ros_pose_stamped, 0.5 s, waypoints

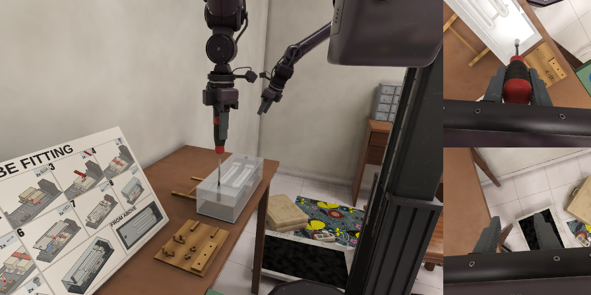R 345 -463 203, 39 -14 -91, -34 -94 0, 46. L 390 113 258, 0 0 -100, -61 79 0, 29. Base. Camera 216 727 454, 25 -90 -35, -96 -27 2
right_pose: {position: {x: 0.3453, y: -0.4625, z: 0.2033}, orientation: {x: 0.962, y: -0.168, z: 0.212, w: 0.038}}
right_gripper: {position: 0.0455}
left_pose: {position: {x: 0.3901, y: 0.1126, z: 0.2585}, orientation: {x: -0.323, y: 0.947, z: -0.001, w: 0.001}}
left_gripper: {position: 0.0292}
base: {forward: 0.0000, left: 0.0000, turn_left: 0.000}

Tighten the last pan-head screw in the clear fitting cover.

right_pose: {position: {x: 0.3451, y: -0.4625, z: 0.2036}, orientation: {x: 0.962, y: -0.168, z: 0.212, w: 0.038}}
left_pose: {position: {x: 0.3908, y: 0.1117, z: 0.2637}, orientation: {x: -0.666, y: 0.746, z: -0.001, w: 0.001}}
left_gripper: {position: 0.0199}
base: {forward: -0.0003, left: 0.0003, turn_left: 0.000}
